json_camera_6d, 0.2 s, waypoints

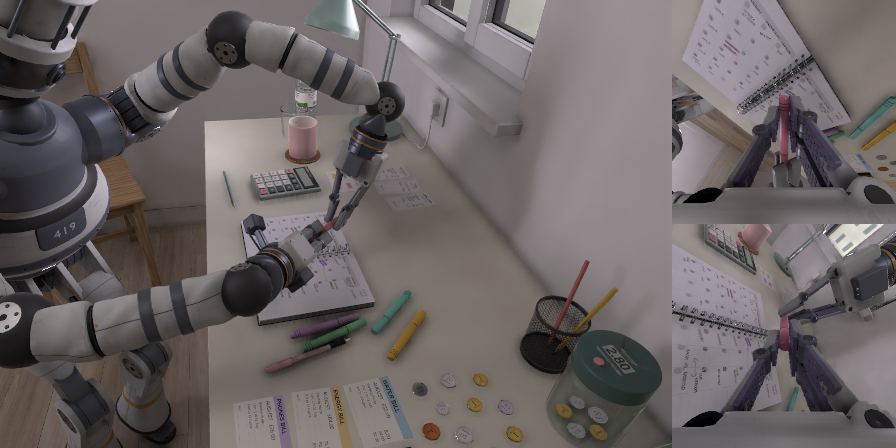R -36 23 829, 36 -27 89, 71 -54 -45, 11. L 1 -14 907, -36 85 40, 87 46 -19, 12. Camera 635, 4 -81 -59
{"right": {"position": [-0.036, 0.023, 0.829], "rotation": [-0.603, -0.797, -0.004, 0.714, -0.538, -0.449], "gripper": 0.011}, "left": {"position": [0.001, -0.014, 0.907], "rotation": [0.337, -0.277, 0.900, 0.870, 0.457, -0.185], "gripper": 0.012}}

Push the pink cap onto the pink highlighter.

{"right": {"position": [-0.032, 0.019, 0.841], "rotation": [-0.604, -0.797, -0.004, 0.713, -0.538, -0.449], "gripper": 0.000}, "left": {"position": [-0.001, -0.012, 0.903], "rotation": [0.339, -0.262, 0.903, 0.866, 0.462, -0.191], "gripper": 0.000}}
